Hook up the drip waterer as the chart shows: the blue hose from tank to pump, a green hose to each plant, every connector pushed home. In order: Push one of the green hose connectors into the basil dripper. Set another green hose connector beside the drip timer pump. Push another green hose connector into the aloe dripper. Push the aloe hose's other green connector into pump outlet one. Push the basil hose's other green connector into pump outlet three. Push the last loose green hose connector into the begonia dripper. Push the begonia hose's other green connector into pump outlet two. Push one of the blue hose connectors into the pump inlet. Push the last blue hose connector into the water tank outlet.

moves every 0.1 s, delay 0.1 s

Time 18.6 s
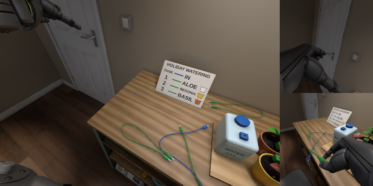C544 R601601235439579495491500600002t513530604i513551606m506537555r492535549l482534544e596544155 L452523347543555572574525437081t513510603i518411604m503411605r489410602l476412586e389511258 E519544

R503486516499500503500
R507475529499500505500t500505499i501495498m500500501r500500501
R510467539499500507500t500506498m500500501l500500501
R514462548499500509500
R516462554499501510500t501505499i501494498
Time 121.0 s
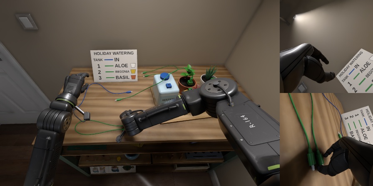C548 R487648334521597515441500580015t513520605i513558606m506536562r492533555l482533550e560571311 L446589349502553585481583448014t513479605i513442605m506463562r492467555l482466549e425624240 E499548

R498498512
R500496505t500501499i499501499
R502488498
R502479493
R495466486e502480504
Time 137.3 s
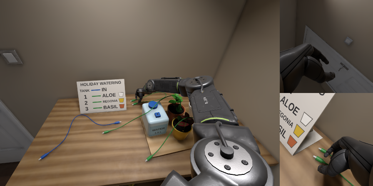C537 R498640415473596487458500591015t513520605i513558605m505537562r492534555l482532550e557568342 L379592274442553561523583450014t513479605i513442605m506463562r492467555l482466549e441628180 E454537

R498498497
hold
R500498498
hold
hold
R495507509501502500500
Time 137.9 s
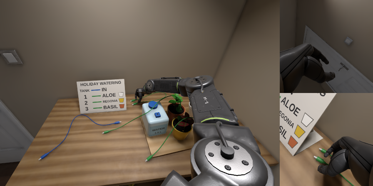C537 R497640415473596487458500591015t513520605i513558605m505537562r492534555l482532550e557567342 L379592274442553561523583450014t513479605i513442605m506463562r492467555l482466549e441628180 E454537

R490515518501505500500
R490521517
R494523510
R498521503
R500517500
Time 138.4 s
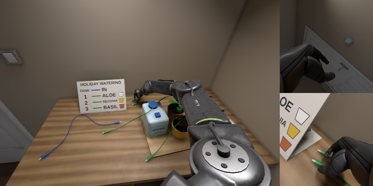C538 R495645420473596488461500592015t513520605i513558605m505537562r492534555l482532550e548573343 L379592274442553561523583450014t513479605i513442605m506463562r492467555l482466549e441628180 E454537

R501513499
R500510498
R500506498
hold
hold
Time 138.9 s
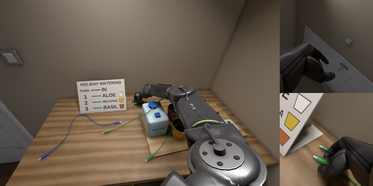C537 R494651420473596489462500592015t513520605i513558605m505537562r492534555l482532550e544578343 L379592274442553561523583450014t513479605i513442605m506463562r492467555l482466549e441628180 E454537

Rt500504500i500498500
Rt500506500i500492500
Ri500494500
Rt500506500i500495500
Rt499505500i500496500
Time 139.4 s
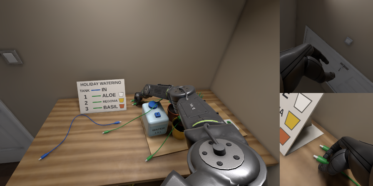C537 R495652420473596489462500592008t513525605i513552605m505537562r492534555l482532550e544578343 L379592274442553561523583450014t513479605i513442605m506463562r492467555l482466549e441628180 E454537

Rt500502500i500499500
Rt500510497i501490497m500500499r500500499
Rt502520492i504481492m500500497r500500498l500500498
R500499499t503526488i505475488
R500496499t501517494i501483493m500500497r500500497l501500498
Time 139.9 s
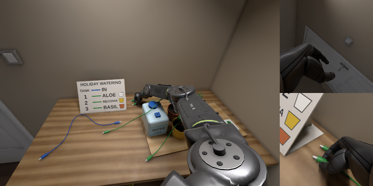C537 R494652420473596489462500592002t513529604i518549605m505537560r492534554l482532549e544578343 L379592274442553561523583450014t513479605i513442605m506463562r492467555l482466549e441628180 E454537

R500491499t503509497i496489495m500500497l501500498
R500484498r500500498
R500478498t505509497i502490496m500500497r500500498l500500498
R500471498t502510497i501491497r500500498l500500498e511478504
R500468498t501512496i501489496m500500498r500500498
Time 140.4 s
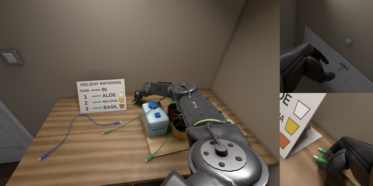C538 R494647420473596489462499592003t514528604i514549605m505537556r492534551l483533546e546575343 L379592274442553561523583450014t513479605i513442605m506463562r492467555l482466549e441628180 E454537

R501475498t501513496m500500498r500500498l500501498
R501485498i502488496m500500498r500501498
hold
Rm500501498l500501499
Rr500501499
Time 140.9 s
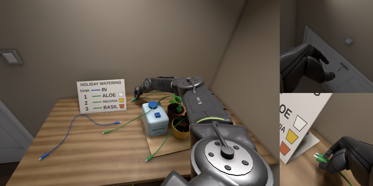C537 R495640420473596489462500592003t514528604i513550605m506537554r492534548l482533544e550569344 L379592274442553561523583450014t513479605i513442605m506463562r492467555l482466549e441628180 E454537

Rt501512496
R502493498l500501499
R507484498t501511496i502489496r500501499
R514473497503498497500
R520463496508495493500
R524456495512493489500t501513496i502487495
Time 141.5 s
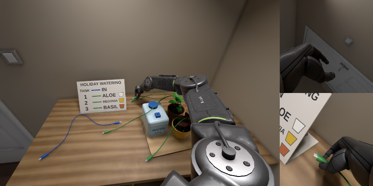C538 R496636420474596490461499592003t514528604i513549605m506538552r492536547l482535543e553567343 L379592274442553561523583450014t513479605i513442605m506463562r492467555l482466549e441628180 E454537

R526452494515491487500t501517494i503484493
R529452493516491486500t502520493i504481492
R532454493517490486500t502522491i504479490
R536458493517490485500t503525489i505476488
R540462492517490485500t503527488i506474487
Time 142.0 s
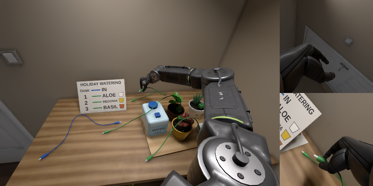C537 R508619419490599507450489586003t514529604i513549605m506538552r492536547l482535542e568558339 L379592274442553561523583450014t513479605i513442605m506463562r492467555l482466549e441628180 E454537

R544467492516490485500t502526488i505475487
R547471491516490485500t502525489i505476488
R549475491516490485500t502523490i504478489
R550478491517490485500t502521491i504479490
R551479490517490485500t502520492i504481491e533507468
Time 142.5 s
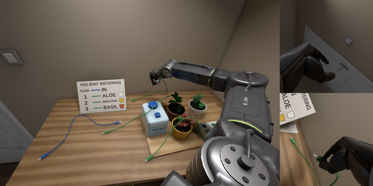C537 R526606417508595530436482574002t514529604i513549605m506538552r492536547l482535542e583556329 L379592274442553561523583450014t513479605i513442605m506463562r492467555l482466549e440628180 E454537

R551480489517490486500t502519493i503481492e532509465
R551481486516490486500t502518493i504482492e531511463
R550483481516490486500
R548487475516490485500t501517494i503483493
R545488469517490485500
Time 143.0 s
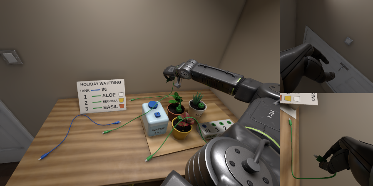C537 R546597414520582553422480560003t514529604i513549605m506538552r492536547l482535542e597559315 L379592274442553561523583450014t513479605i513442605m506463562r492467555l482466549e440628180 E454537

R543491464517490485500
R541494459517490485500e525503442
R540497458517490485500
R541501459517490485500
R543504462516490486500
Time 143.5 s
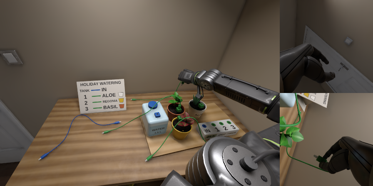C537 R564594401526562574411485544003t513528604i513549605m506538552r492536547l482535542e608561294 L378592274442553561523583450014t513479605i513442605m506463562r492467555l482466549e440628181 E454537

R546508466516490486500
R547511471516490486500
R547516475516490486500
R540520480513492488500
R529525485508495492500t502515495i503486495
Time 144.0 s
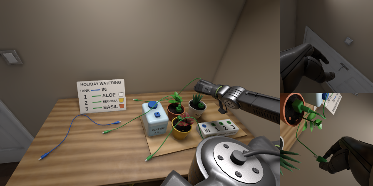C537 R582596389525538589404495529003t513528604i513549605m506538552r492536547l482535542e611553277 L379592274442553561523583450014t513479605i513442605m506463562r492467555l482466549e440628181 E454537

R516523491t501509497i501491497
R507515495t501507498i500493498
hold
R500501498500500500500m500500501l500500501
Ri501492497
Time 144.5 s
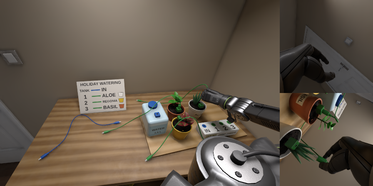C537 R590604385523529593403500524004t513528604i513550605m506538552r492536547l482535542e611554275 L379592274442553561523583450014t513479605i513442605m506463562r492467555l482466549e440628181 E454537

hold
hold
Rt501509497
Rt502510497i502491497
Rt502511497i502490497
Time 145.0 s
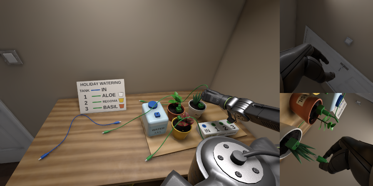C537 R590604385523529593403500524004t513528604i513550605m506538553r492536547l481535543e611554275 L379592274442553561523583450014t513479605i513442605m506463562r492467555l482466549e440628181 E454537

Ri502488496m500500499l500500499
Rt501512496
Rt501511497
Ri501490497
hold
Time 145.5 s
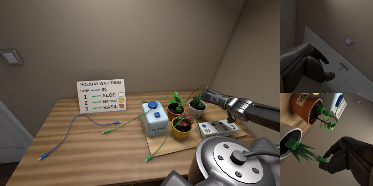C537 R590604385523529593403500524003t513528604i513549605m506538552r492536547l481535542e611554275 L379592274442553561523583450014t513479605i513442605m506463562r492467555l482466549e440628181 E454537

Rt501510497
Rt501508498i501491497
Rt501507498i501492497
Rt501506498i501493497m500500501l501500501
Ri501494498r499500501
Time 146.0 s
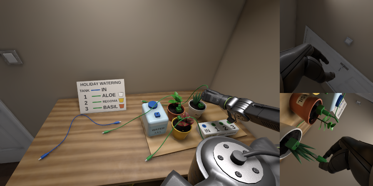C537 R590604385523529593403500524004t513528605i513550605m506538552r492536547l481535542e611554275 L379592274442553561523583450014t513479605i513442605m506463562r492467555l482466549e440628181 E454537

Rt501507498m500500502
Rt501510497i501491497
Rt501511496i502489496m499500500
Rm500500499r500500499
Rt501511497
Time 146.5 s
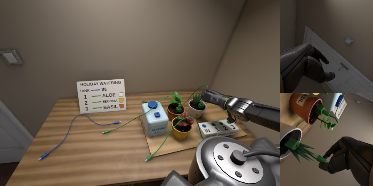C537 R590604385523529593403500524003t514528604i513550605m506538554r491536548l482535543e611554275 L379592274442553561523583450014t513479605i513442605m506463562r492467555l482466549e440628181 E454537

Rt501512497i502488496
Rt501513496i502487495
Rl500500499
Rt501512496i502488496
hold
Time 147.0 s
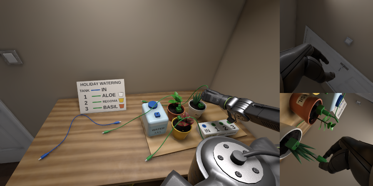C537 R590604385523529593403500524003t514528605i513549605m506538553r491536547l482535543e611554275 L379592274442553561523583450014t513479605i513442605m506463562r492467555l482466549e440628181 E454537

Rt501511496i502489496
Rt501510497i501489496
Rt501509497i501490496
hold
Rt501510497
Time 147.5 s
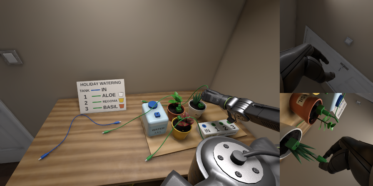C537 R590604385523529593403500524003t514528604i513549605m506538553r491536547l482535542e611554275 L379592274442553561523583450014t513479605i513442605m506463562r492467555l482466549e440628181 E454537

Rt501511497i502490497
Rt501513496i502488496
hold
Rt501512496
Rt501511496i502489496
